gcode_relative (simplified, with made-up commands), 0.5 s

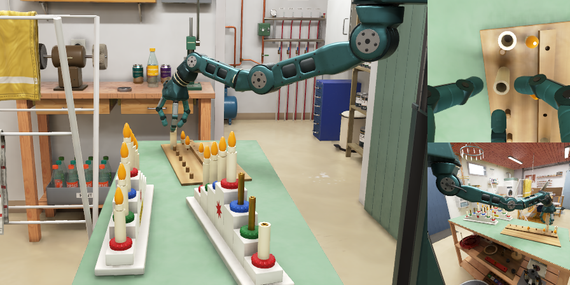R 686 -306 100, 11 -5 -99, -96 25 -12, 41, tips 0 -29 152, 25 14 152, -25 15 153. Base. Camera 343 1350 479, 11 -96 -25, -99 -12 1

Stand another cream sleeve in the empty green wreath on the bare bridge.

G91 G1 X0.1 Y-0.5 Z-5.0 A0.0 B0.0 C0.0 S38.8
M100 (thumb) 0.0 1.4 0.2
M100 (index) -1.7 -1.1 0.3
M100 (middle) 2.5 -1.5 0.0
